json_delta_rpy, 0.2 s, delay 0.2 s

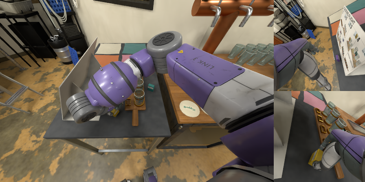R 412 4 898, 0 0 -100, 65 -76 0, 21, tips 15 21 124, 15 70 125, 6 44 66, -12 42 74. L 450 300 1183, 0 0 -100, -100 0 0, 96, tips 15 12 123, 21 -106 124, 4 -106 125, -13 -107 122. Base. Head -20 50. Camera 152 -26 1327, 61 -22 -77, -34 -94 0

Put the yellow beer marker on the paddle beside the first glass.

{"right": {"position": {"x": 4.1, "y": -4.9, "z": 12.8}, "rotation": {"roll": 0.0, "pitch": 0.0, "yaw": 1.5}, "grip": 0.07}}
